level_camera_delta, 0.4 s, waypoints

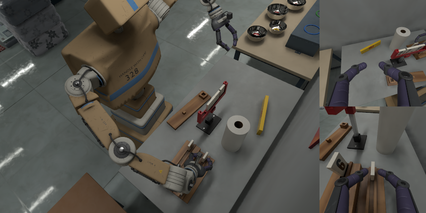R 103 975 352, 45 64 62, 80 1 -59, 22, tips 0 -19 146, 0 20 146. L 259 725 797, 43 71 -56, -79 0 -61, 28, tips 0 23 146, 0 -22 146. Base. Camera 1706, -8 83 55, 99 10 0

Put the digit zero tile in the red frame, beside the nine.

R506514509500500500488t500507500i500495500 L500500500500500500501i500500500 B500500500
